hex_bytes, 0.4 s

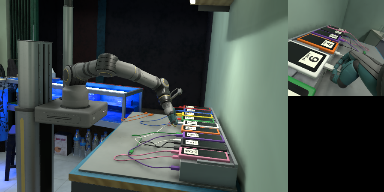R 174 329 1189, 50 86 -8, -24 6 -97, 0, tips 14 32 89, 16 44 91, 6 37 55. Base. Camera 1250, 1 17 99, 100 -6 0

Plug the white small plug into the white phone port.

7797EE6F7800800800CC97F371284E7DA8FA840800804833804800800
